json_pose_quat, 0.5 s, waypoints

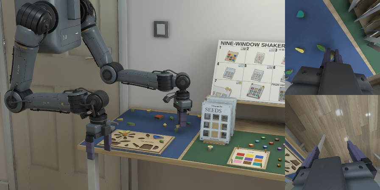R 301 -280 65, 0 0 -100, -34 -94 0, 94. L 557 168 51, 0 0 -100, 54 -84 0, 15. Base. Camera 835 -1777 720, -23 94 -26, 97 23 0
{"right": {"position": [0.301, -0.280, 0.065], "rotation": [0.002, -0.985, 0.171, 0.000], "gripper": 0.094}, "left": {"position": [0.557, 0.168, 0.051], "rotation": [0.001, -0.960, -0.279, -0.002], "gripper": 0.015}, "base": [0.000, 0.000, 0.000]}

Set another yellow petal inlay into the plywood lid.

{"right": {"position": [0.300, -0.280, 0.065]}, "left": {"position": [0.386, 0.105, 0.051], "rotation": [0.000, -0.963, -0.268, 0.000], "gripper": 0.000}}
